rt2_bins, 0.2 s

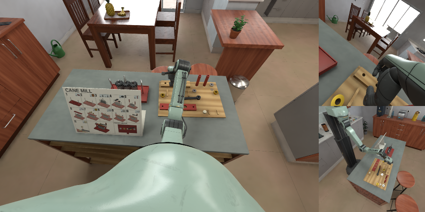R 786 68 96, -3 7 -100, 96 27 -1, 21, tips 22 28 129, 23 83 131, 8 53 89, -14 48 79. Base. Head 11 56. Camera 100 13 786, 55 11 -83, 19 -98 0

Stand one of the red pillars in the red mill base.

0 141 96 136 129 128 123 216 128 129 128 128 128 127 128 128 129 128 128 129 128 128 128 128 128
